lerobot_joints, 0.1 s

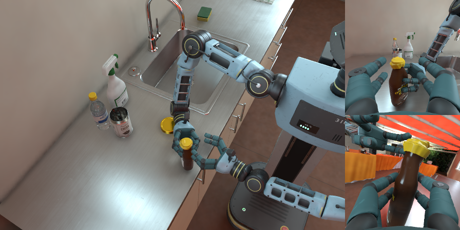R joints 37 108 -106 107 -134 -76 -89, 318 -396 99, 78 62 6, 59 -77 22, 26, tips 19 -13 129, 19 29 133, -19 23 131, -19 -21 131. L joints 74 -6 -100 81 -140 -12 -55, 322 -340 184, -13 -99 0, -99 13 0, 65, tips 19 41 131, 19 -41 131, -19 -41 131, -19 41 131. Torso joints 749. Camera 824 -126 1138, -49 -32 -81, -49 87 -4
{"right_j1.pos": 37.3, "right_j2.pos": 107.5, "right_j3.pos": -105.5, "right_j4.pos": 107.5, "right_j5.pos": -134.0, "right_j6.pos": -75.7, "right_j7.pos": -89.4, "right_grip.pos": 23, "right_thumb_x.pos": 19.3, "right_thumb_y.pos": -13.1, "right_thumb_z.pos": 128.6, "right_index_x.pos": 18.6, "right_index_y.pos": 29.4, "right_index_z.pos": 132.9, "right_middle_x.pos": -18.6, "right_middle_y.pos": 22.8, "right_middle_z.pos": 131.2, "right_ring_x.pos": -18.6, "right_ring_y.pos": -21.3, "right_ring_z.pos": 130.7, "left_j1.pos": 73.6, "left_j2.pos": -6.5, "left_j3.pos": -100.1, "left_j4.pos": 81.4, "left_j5.pos": -140.3, "left_j6.pos": -12.2, "left_j7.pos": -55.4, "left_grip.pos": 58, "left_thumb_x.pos": 18.8, "left_thumb_y.pos": 40.5, "left_thumb_z.pos": 131.3, "left_index_x.pos": 18.6, "left_index_y.pos": -40.6, "left_index_z.pos": 131.1, "left_middle_x.pos": -18.6, "left_middle_y.pos": -41.0, "left_middle_z.pos": 131.2, "left_ring_x.pos": -18.6, "left_ring_y.pos": 40.7, "left_ring_z.pos": 131.4, "t1.pos": 749.2}

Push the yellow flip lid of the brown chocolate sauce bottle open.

{"right_j1.pos": 36.4, "right_j2.pos": 104.4, "right_j3.pos": -102.2, "right_j4.pos": 99.8, "right_j5.pos": -143.4, "right_j6.pos": -80.4, "right_j7.pos": -82.1, "right_grip.pos": 10, "right_thumb_x.pos": 18.4, "right_thumb_y.pos": -2.4, "right_thumb_z.pos": 123.6, "right_index_x.pos": 18.6, "right_index_y.pos": -8.9, "right_index_z.pos": 117.2, "right_middle_x.pos": -18.6, "right_middle_y.pos": -6.5, "right_middle_z.pos": 118.6, "right_ring_x.pos": -18.6, "right_ring_y.pos": 5.9, "right_ring_z.pos": 118.9, "left_j1.pos": 73.3, "left_j2.pos": -8.0, "left_j3.pos": -100.6, "left_j4.pos": 79.5, "left_j5.pos": -140.3, "left_j6.pos": -12.7, "left_j7.pos": -55.3, "left_grip.pos": 59, "left_thumb_x.pos": 18.8, "left_thumb_y.pos": 40.7, "left_thumb_z.pos": 131.3, "left_index_x.pos": 18.6, "left_index_y.pos": -41.0, "left_index_z.pos": 131.1, "left_middle_x.pos": -18.6, "left_middle_y.pos": -41.3, "left_middle_z.pos": 131.2, "left_ring_x.pos": -18.6, "left_ring_y.pos": 40.5, "left_ring_z.pos": 131.2, "t1.pos": 748.6}
